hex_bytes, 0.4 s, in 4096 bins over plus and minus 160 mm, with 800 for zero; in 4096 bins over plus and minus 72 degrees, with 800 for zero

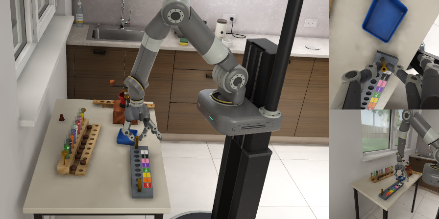R -41 976 1608, 6 100 3, 91 -7 40, 10, tips 0 -18 175, 30 95 176, 0 15 177, -30 100 174. Base. Camera 1059, 4 45 89, 100 -9 0

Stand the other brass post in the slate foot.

7FC7FC827800800800FFF800800800800800800800800800800800800800800800
